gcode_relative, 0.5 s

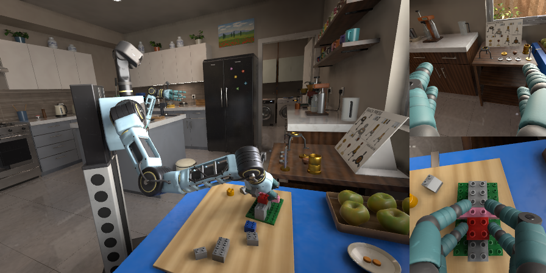R 513 -461 90, 50 47 -73, 68 -73 0, 15, tips 19 -16 131, 19 16 131, -19 21 132, -19 -21 132. L 376 422 424, 91 -38 -19, -40 -90 -14, 112, tips 19 66 131, 19 -66 131, -19 -66 131, -19 66 131. Base. Camera 180 -997 439, 23 95 -23, 97 -25 -6

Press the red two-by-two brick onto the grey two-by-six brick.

T1 G91 G1 X0.8 Y0.9 Z-9.0
T1 M100 (middle) 0.0 -4.3 -3.4
T1 M100 (ring) 0.0 4.2 -2.0
T2 G91 G1 X-0.6 Y0.7 Z0.0
